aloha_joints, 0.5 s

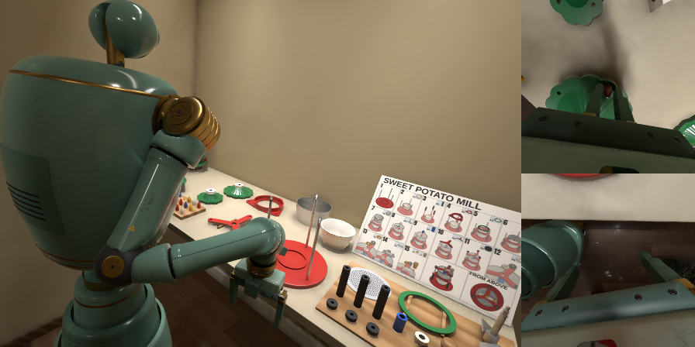R joints -30 -8 62 133 161 133 82, 60 -450 0, 0 0 -100, 0 -100 0, 110. L joints 73 40 -77 80 104 -102 109, 541 262 70, 0 0 -100, 62 -78 0, 21. Torso joints 336. Base. Camera -387 -610 508, 87 37 -32, 42 -90 11
[1.270, 0.699, -1.338, 1.402, 1.814, -1.774, 1.904, 0.19, -0.528, -0.137, 1.079, 2.321, 2.812, 2.317, 1.429, 1.00, 0.336, 0.000, 0.000, 0.000]

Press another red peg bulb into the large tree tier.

[1.412, 0.658, -1.354, 1.463, 1.977, -1.933, 2.014, 0.19, -0.527, -0.136, 1.079, 2.319, 2.811, 2.317, 1.429, 1.00, 0.336, 0.000, 0.000, 0.000]
